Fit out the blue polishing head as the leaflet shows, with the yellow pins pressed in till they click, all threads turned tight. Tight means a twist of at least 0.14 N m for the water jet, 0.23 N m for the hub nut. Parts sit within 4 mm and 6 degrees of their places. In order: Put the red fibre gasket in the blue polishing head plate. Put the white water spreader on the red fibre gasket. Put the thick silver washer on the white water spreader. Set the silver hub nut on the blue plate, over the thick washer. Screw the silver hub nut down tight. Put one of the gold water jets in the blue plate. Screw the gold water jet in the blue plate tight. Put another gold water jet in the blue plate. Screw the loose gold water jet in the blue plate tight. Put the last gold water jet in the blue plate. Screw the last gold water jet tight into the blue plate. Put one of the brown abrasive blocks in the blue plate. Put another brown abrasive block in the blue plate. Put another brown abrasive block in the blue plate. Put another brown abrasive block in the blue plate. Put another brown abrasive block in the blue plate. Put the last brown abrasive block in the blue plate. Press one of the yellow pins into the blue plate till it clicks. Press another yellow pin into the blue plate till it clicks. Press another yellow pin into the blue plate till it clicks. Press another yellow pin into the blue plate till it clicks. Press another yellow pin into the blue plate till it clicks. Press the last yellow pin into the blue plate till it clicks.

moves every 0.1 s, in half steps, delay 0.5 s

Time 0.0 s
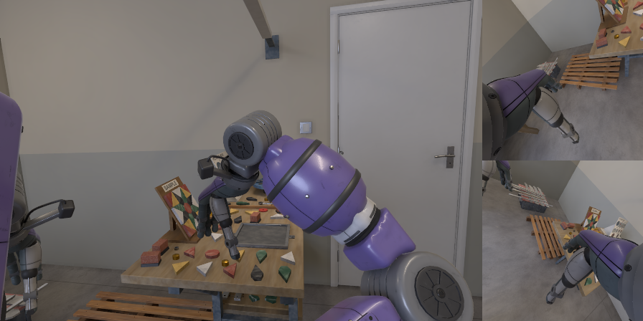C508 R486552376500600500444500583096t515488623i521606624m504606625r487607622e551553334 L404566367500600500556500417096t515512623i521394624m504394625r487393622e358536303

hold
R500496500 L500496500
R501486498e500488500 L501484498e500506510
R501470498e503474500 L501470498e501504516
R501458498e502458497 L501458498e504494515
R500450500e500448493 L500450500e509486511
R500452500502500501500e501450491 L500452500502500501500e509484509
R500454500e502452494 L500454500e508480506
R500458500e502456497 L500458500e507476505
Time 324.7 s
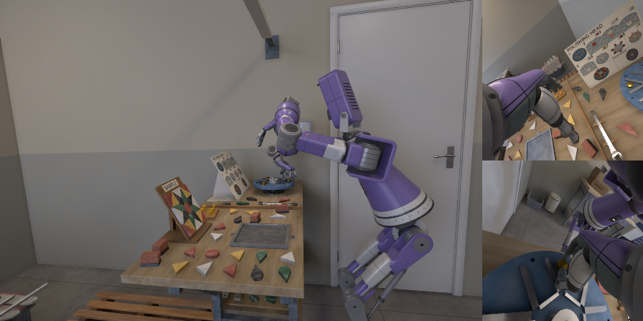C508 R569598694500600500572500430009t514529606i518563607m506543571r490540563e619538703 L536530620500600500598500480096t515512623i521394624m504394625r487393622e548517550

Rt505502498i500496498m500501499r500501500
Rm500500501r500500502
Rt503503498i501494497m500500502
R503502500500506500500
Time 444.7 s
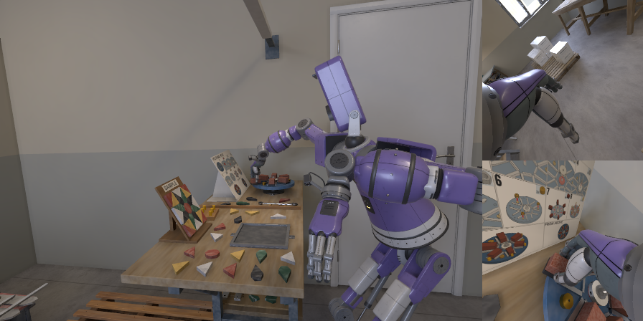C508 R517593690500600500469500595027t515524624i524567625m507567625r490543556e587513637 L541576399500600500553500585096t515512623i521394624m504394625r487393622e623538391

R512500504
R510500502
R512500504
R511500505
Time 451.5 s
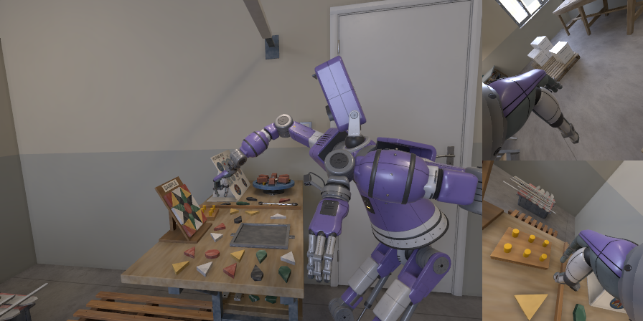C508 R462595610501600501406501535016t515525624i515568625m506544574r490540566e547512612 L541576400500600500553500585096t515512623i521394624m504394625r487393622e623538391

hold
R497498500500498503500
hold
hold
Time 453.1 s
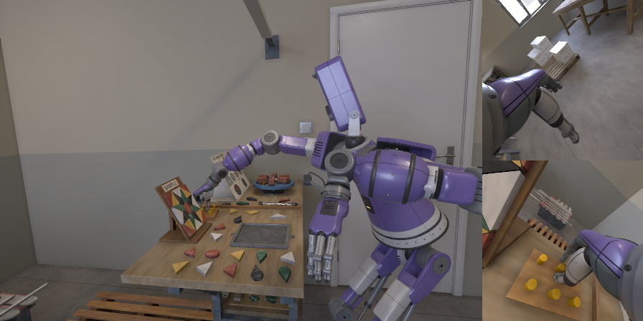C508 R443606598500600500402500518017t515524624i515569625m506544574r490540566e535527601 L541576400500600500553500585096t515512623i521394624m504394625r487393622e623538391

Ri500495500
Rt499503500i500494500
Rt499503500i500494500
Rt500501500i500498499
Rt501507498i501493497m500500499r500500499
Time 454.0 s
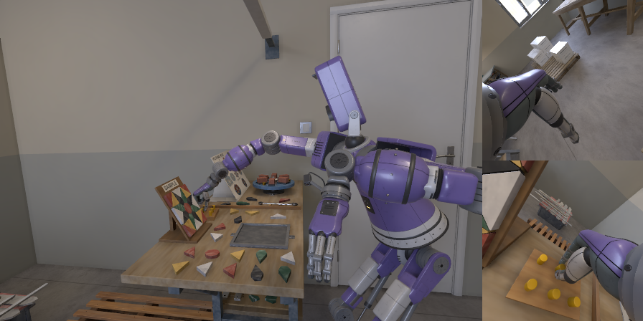C508 R443606597500600500402500518006t515530625i516558626m506544574r490540566e535527601 L541576400500600500553500585096t515512623i521394624m504394625r487393622e623538391

Rt502516495m500500497r500500497
Rm500500497r500500497
hold
Rm500500497r500501497
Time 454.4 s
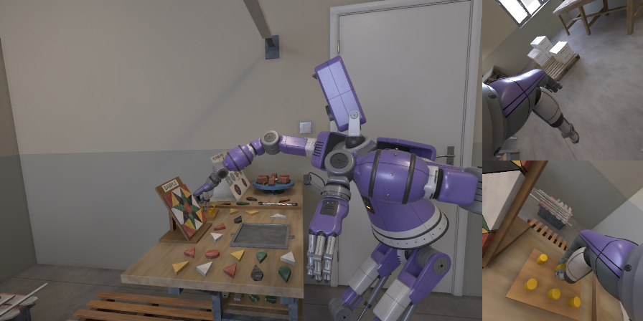C508 R443606598500600500402500518003t515532624i516557625m506544571r490540563e535527601 L541576400500600500553500585096t515512623i521394624m504394625r487393622e623538391

R500498500
R500492500m500500497r500501498
R500486500
R500480500m500501498r500501499
R503466502
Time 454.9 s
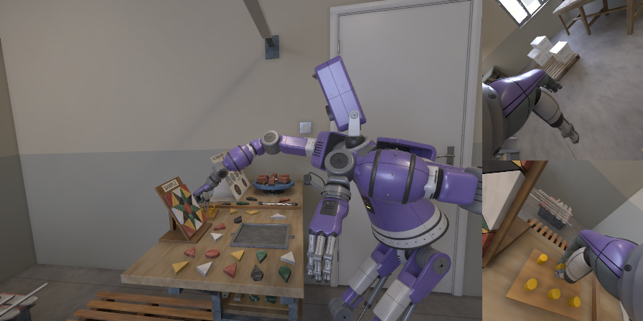C508 R443606598500600500402500518003t515533624i517557625m506544567r490541559e535527601 L541576400500600500553500585096t515512623i521394624m504394625r487393622e623538391

R507448505
R527440521
R557446545
R585460567498502499500
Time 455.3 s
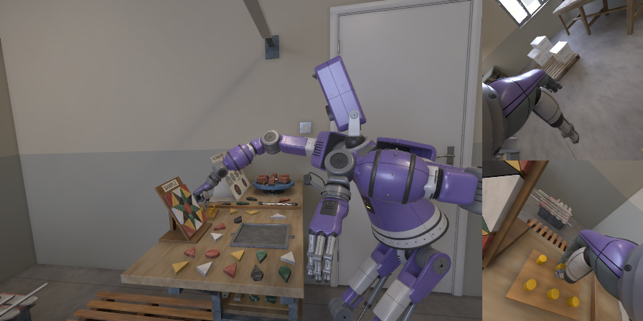C508 R444605598500600501402500518003t515533624i517557625m506544564r490542557e536526602 L541576400500600500553500585096t515512623i521394624m504394625r487393622e623538391

R597472574e592462582
R602478574
R600480573t503516495m500500499
R597482571
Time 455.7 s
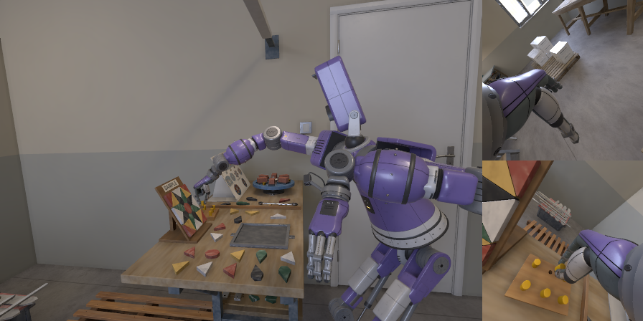C508 R447594600500600501402500518004t515533624i517557625m506545563r490543556e542517609 L541576399500600500553500585096t515512623i521394624m504394625r487393622e623538391

R584484562
R570486554e591586559
R560488547501502498500e581646552
R549492535501500498500e550684526
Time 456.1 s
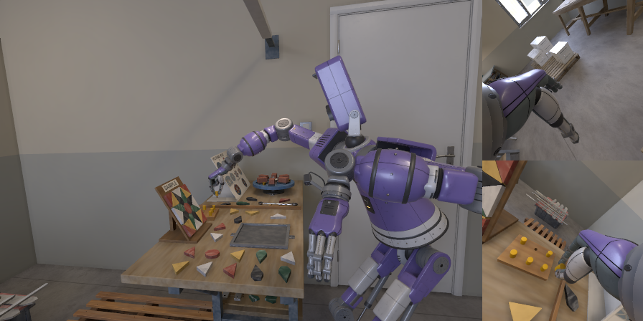C508 R467588616499600500402499519004t515533624i517557625m506545563r490543556e563513626 L541576400500600500553500585096t515512623i521394624m504394625r487393622e623538391

R543492530e530662502
R543494530e523604492
R546494535e527566492
R560488547501502498500e531560490
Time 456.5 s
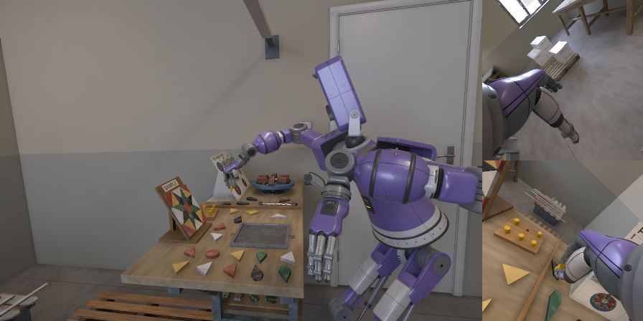C508 R484584628499600500402499519004t516533624i517557625m506545562r490543556e583531640 L541577399500600500553500585096t515512623i521394624m504394625r487393622e623538391

R582484565
R599482575
R604480578
R606484575
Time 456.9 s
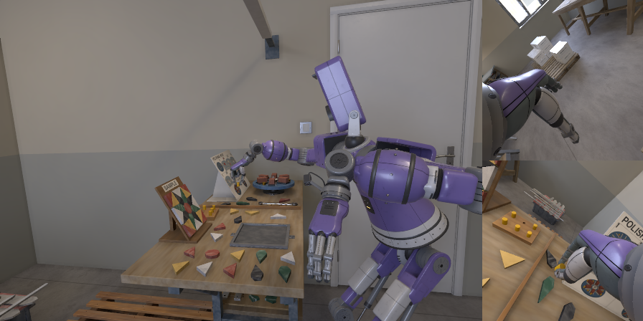C508 R492583634499600500402499519004t516533624i517557625m506545562r490543556e589557639 L541576399500600500553500585096t515512623i521394624m504394625r487393622e623538391

R607490570
R606500568
R597512564500502497500
R574530552
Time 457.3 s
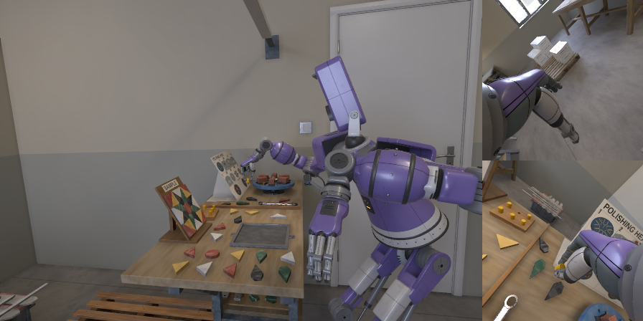C508 R509579648499600500402499520004t516533624i517557625m506545562r490543556e598571636 L541576400500600500553500585096t515512623i521394624m504394625r487393622e623538391

R542548537
R518556527
R506552519
R504534512
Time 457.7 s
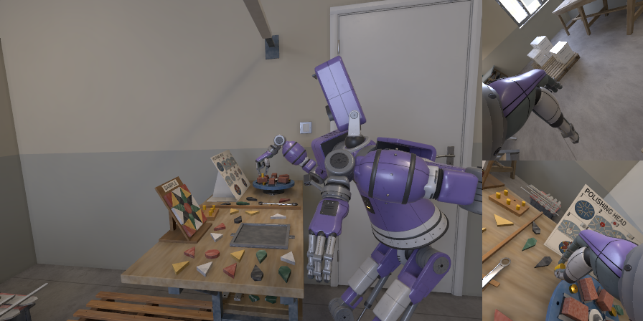C508 R531578662499600500402499520004t516533624i517557625m506545562r490543556e606577632 L541576400500600500553500585096t515512623i521394624m504394625r487393622e623538391

hold
hold
R500500500
hold
